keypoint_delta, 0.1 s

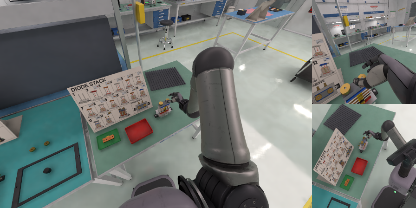R 76 523 455, -78 52 35, 40 -2 92, 22, tips 13 16 105, 12 64 105, 6 37 63, -9 33 56. Base. Head -18 52. Camera 672, 0 79 61, 100 0 0

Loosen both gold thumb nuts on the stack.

R487508467524486574542486552t500499500i501499501m500500500r500500500 E500499
